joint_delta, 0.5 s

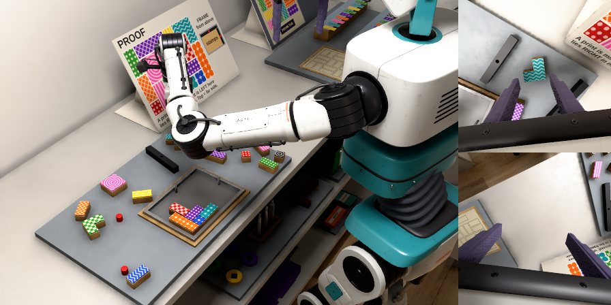R joints 104 20 -84 80 101 -103 76, 498 -82 263, 1 0 -100, 26 97 1, 128. L joints 63 42 -52 79 66 -103 -98, 539 315 78, 0 0 -100, 81 -59 0, 59. Torso joints 370. Base. Camera -518 945 992, 61 -47 -63, -61 -79 0

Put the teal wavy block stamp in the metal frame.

R500500500499500500499500 L488498497492494517497500 B500500500
